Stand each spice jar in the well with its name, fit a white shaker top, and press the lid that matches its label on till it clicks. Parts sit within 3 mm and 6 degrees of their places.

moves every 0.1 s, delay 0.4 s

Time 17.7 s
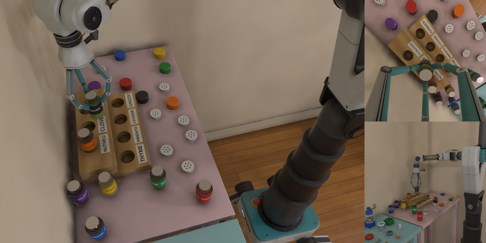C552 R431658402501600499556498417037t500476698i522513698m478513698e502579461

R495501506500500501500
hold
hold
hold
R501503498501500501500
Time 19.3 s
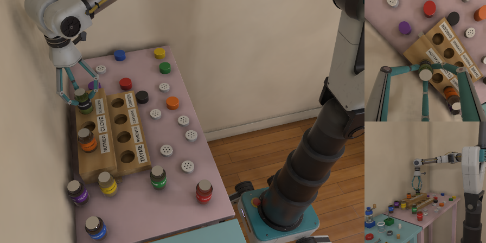C552 R421670412501600499556499417037t500476698i522513698m478513698e501584457

hold
Rt500513497i481489494m519489494
R501499499t500499500i500500501m500500501
R501498499i501500500m499500500
Rt500499500i501501500m499501500
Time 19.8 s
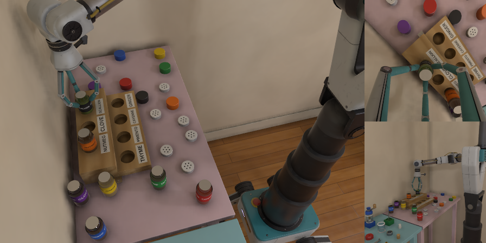C552 R421671412500600499556499417039t500475698i523513699m477514699e501585457

Rt500499499i501501499m499501499
R502496499t500498500i502501500m498501500
R502486499t500493501i505503500m495503500
R502474498
R505462491500498500500t500495501m496502500
R509456481500496500500t500498501i502501501m498501501e498480498
R516460465500492500500e496482492
R523471450501487500500t500499500e496486487
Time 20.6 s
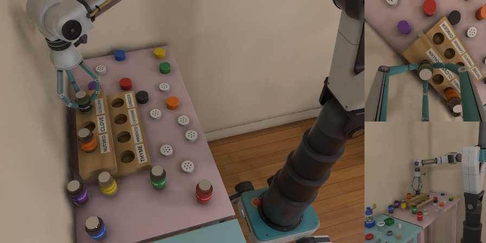C552 R421668412501600499556499417052t500468699i528516699m472517699e501584458

R527484439501483500500e493495478
R528494434501481500500e493498474
R529502432500479500500
R530506433500478500500
R530509433500477500500
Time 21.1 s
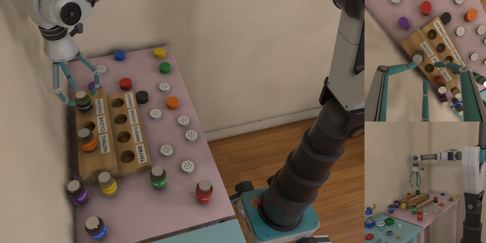C552 R427655398500600499565499424057t500465699i531517700m470518700e500577455

R530512433500477500500
R529516434500478500500e494508459
R528520436500479501500
R525526442500482501500
R522531450500484501500
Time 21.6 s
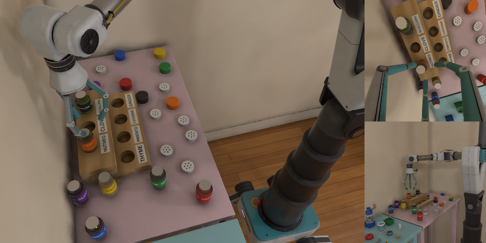C552 R437658372500600500585500447057t500465699i531517700m470518700e497579442

R516530465500489500500
R510526479500492500500
R505517491
hold
R502502499
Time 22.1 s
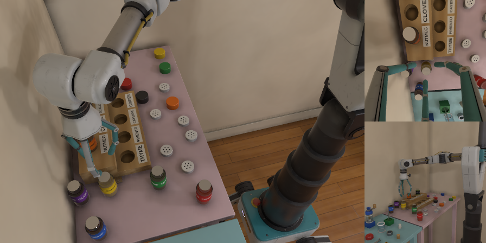C552 R446668349500600501595500469057t500465699i531517700m470518700e495585426

hold
hold
hold
R501505499
R500512499
R500520499
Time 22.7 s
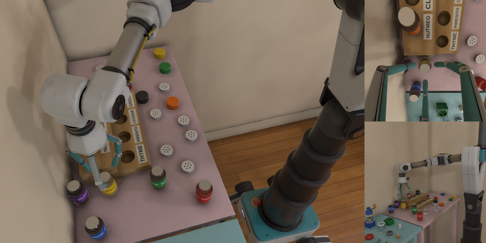C552 R447673347500600501596500473057t500465699i531517700m470518700e496587425

R500523500
R501522499
R502519499t500502501i497499500m502498500
R502513499t500508501i492496500m507495500
R501507499t500512500i489494500m510494500e502502500
R502503499t500505499i494496499m507496499
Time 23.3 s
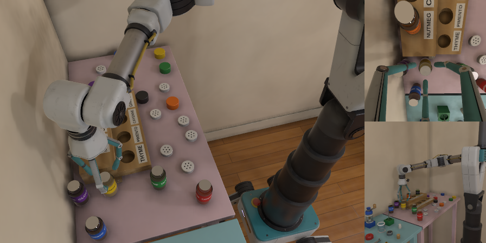C552 R447679347500600501596500473057t500465699i531517700m470518700e496591423

Rt500513496i483490495m518490495
Rt500523492i470483488m530483488
R501500500t500530489i463480483m537479483
hold
Rt500527490i463479483
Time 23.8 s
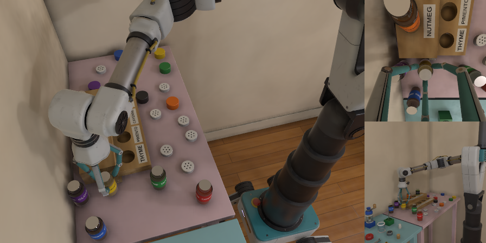C552 R447683347500600500596500473041t500473699i523513700m477513700e496592423

Rt500526491
R501497499
R501488499
R501475499
R501456500
R502441503e496472510
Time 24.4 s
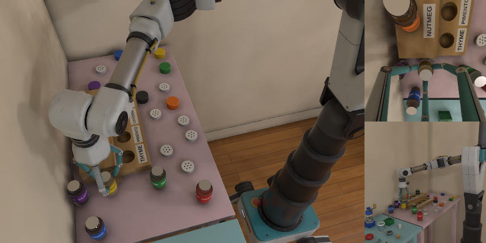C552 R447684347500600500596500473037t500476698i522513699m478513699e496592423

R501434511499502500500e496465519
R500435523500504500500
R500446538500507499500
R499458552500509499500
R498474562500510499500
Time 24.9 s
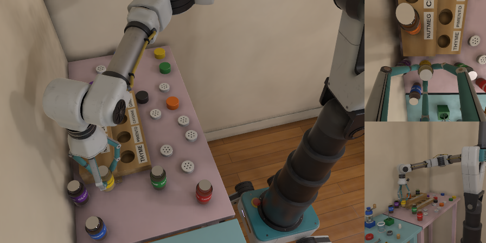C552 R447671348500600500596500473037t500476698i522513699m478513699e495585426

R497485568500512499500
R497495570500513499500e514498558
R497502570500514499500e516501555
R497507570500514499500e518501553
R498510569500514499500t500525492i463478483m537479483
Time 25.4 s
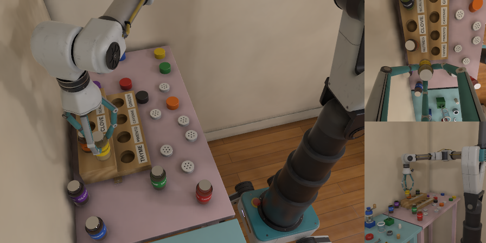C552 R446653365500600500593500463037t500476698i522513699m478513699e497577445

R498513569500514499500
R497515569500514499500
R497518568500513499500
R497521566500512499500e522508536
R498526560501511499500e521509531
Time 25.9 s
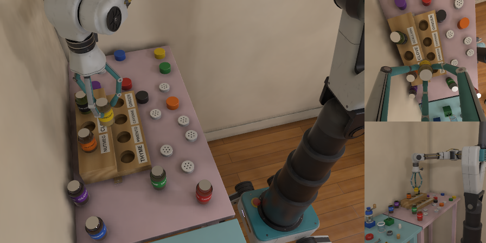C552 R445655393501600499584498446037t500476698i522513699m478513699e505577466

R499530552501510500500e517510524
R499530536501507500500e513511516
R500525522500505500500e506509508
R501516509
hold
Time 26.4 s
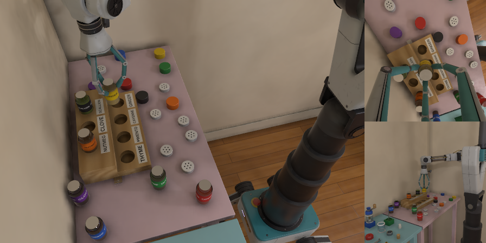C552 R444663419502600498574497433037t500476698i522513699m478513699e513581480

R501501500
hold
hold
hold
R501503499
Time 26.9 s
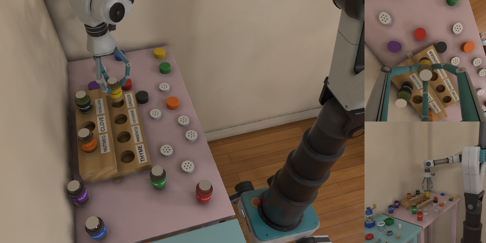C552 R444672427503600498570497428037t500476698i522513699m478513699e515583483

R501508498
R501512498i463478482m538480483
R501514499500500501500
R501513499
R502513499
R502512499
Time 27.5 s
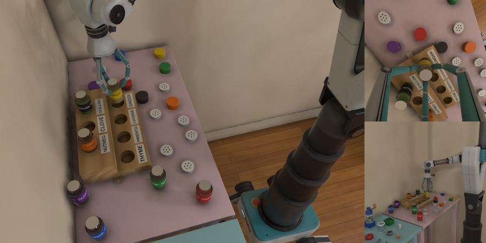C552 R443674427503600498570497428037t500476698i522513699m478513699e515584482

R502510499
R501507499
R501505499
hold
hold
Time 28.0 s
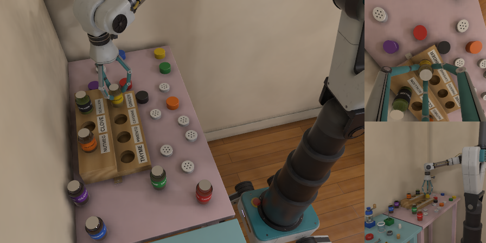C552 R443680427502600498570497428037t500476698i522513699m478513699e515587482

hold
Rt500512497i480489493m520489493
Rt500499500i500500501m500500501
R501499500i501500500m499500500
Rt500499500i501501500m499501500
Rt500499500i501501500m499501500
R502496500t500498500i501501500m498501500
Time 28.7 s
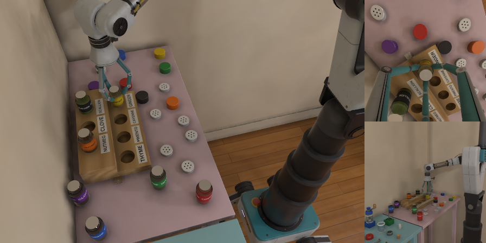C552 R443681427502600498570497428041t500474698i524514700m477514700e515587481

R502486500t500492501i506503500m493503500
R502473498t500493501m494503500
R500460489500500501500i504502500m496502500
R499453476500500502500e495483495
R498456458499500504500t500499500e489483487
R497464444499500506500t500500501i499500500m501499500
R496475434499500507500
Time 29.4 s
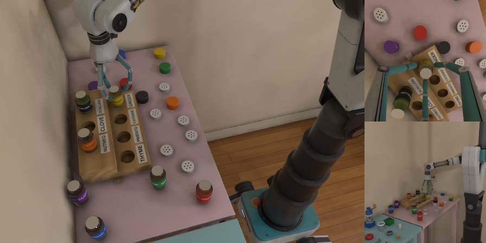C552 R443675427501600498570498428056t500466699i530517699m470518700e515585482

R495482429498500509500
R495487426498500510500
R495491426497500511500
R496495426497500511500e482505461
R496497426497500511500e483504459
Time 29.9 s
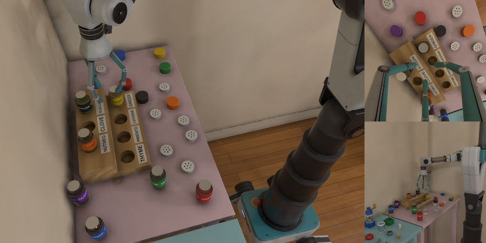C552 R440662406494600497570502428055t500466700i529517699m471517700e509581474

R496499426498500511500
R496502426498500511500
R495505426498500511500
R495508427497500510500
R495514432498500509500
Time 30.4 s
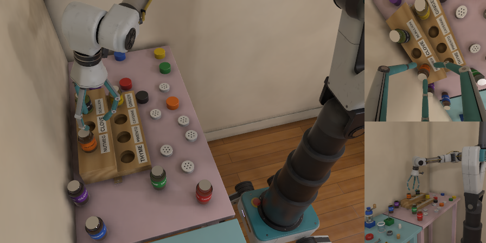C552 R436660377480598494569510428055t500466700i529517699m471517700e501582458

R496520439498500508500e495515453
R498523456498500506500
R499522472499500505500
R501515487
hold
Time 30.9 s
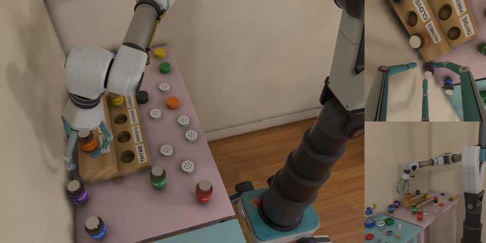C552 R433664349468594492567517428055t500466700i529517699m471517700e497587437

hold
hold
hold
R498507499
R495516498
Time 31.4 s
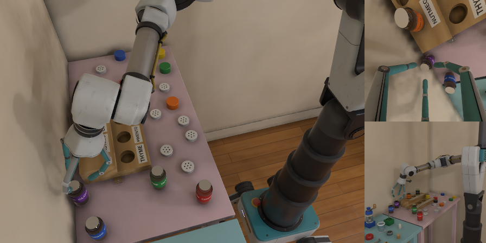C552 R432670342464593491566519428055t500466700i529517699m471517700e496591431

R493526497
R492531497
R494530497
R497524498t500504500i498498500m503498500
R499516498t500509500i493496500m507496500
R500510499t500502500i498499500m502499500
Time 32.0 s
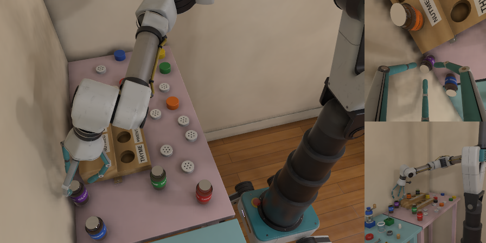C552 R430676342464593491566519428055t500466700i529517699m471517700e497594429

Rt500509497i489494497m511494497
Rt500518494i478487492m523487492
Rt500531489i464479485m538478484
Rt500530490i463479485m538478484
hold
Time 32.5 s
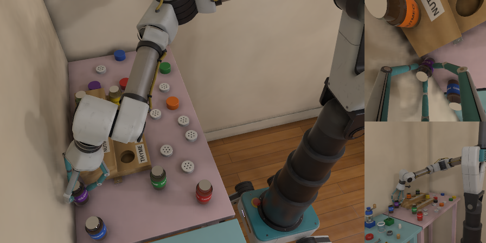C552 R428684341464593491566519428045t500471700i525515699m474515700e498598427

Rt500528491m537477484
R503493500
R506483501
R508466504
R508448509e496473521
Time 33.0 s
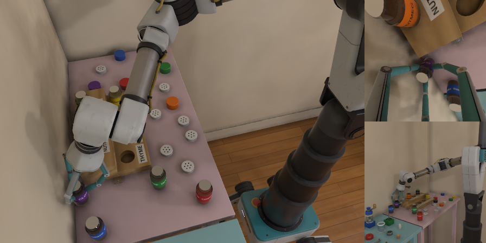C552 R428685341464593491566519428038t500476698i522513698m477514699e498598427

R505436516500500500500e495466524
R502433523500500499500e497463529
R499435532
R497441541
R497449551500500499500
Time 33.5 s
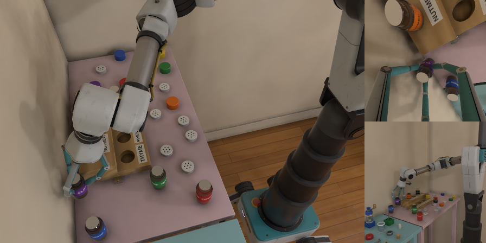C552 R430672344463593491566519428038t500476698i522513698m477514699e497592432

R496458558500500498500
R495468564
R494477568i463480484m537476483e516488552
R494492569500500499500e519494552
R495508566500500499500
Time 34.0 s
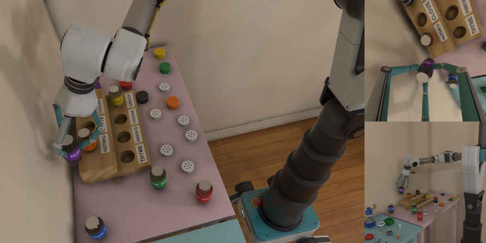C552 R429650360464593491566518428038t500476698i522513698m477514699e498580449

R496527556
R498542541
R499546525501500499500
R500540512
R500527505
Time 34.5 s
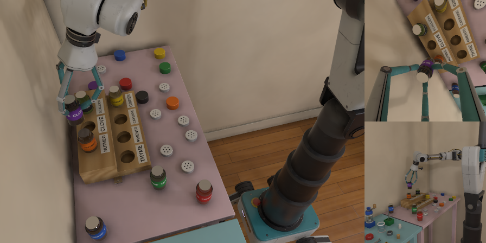C552 R427648387466594490567517427038t500476698i521513698m477513699e506578468

Rt500527491m539477483
R502505499
R502500499
hold
hold
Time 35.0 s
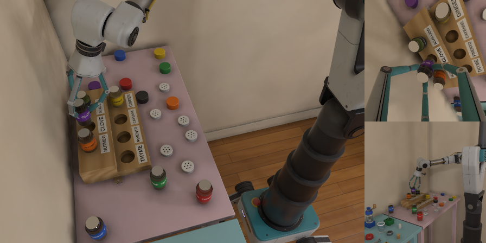C552 R427663394467594491567516428038t500476698i521513698m477513699e508585471

R501503499500500499500
R501508499500500498500
R501512499
R501514499
R502514499
R502513499e500503499
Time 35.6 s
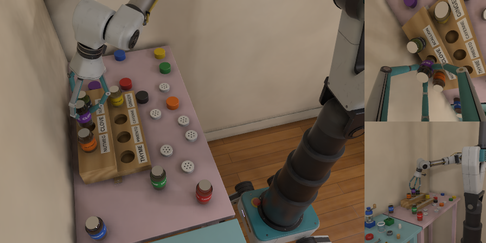C552 R427664394468594491567516428038t500476698i521513698m477514699e508586471

R502511499
R501510499
R501507499
R501506500
hold
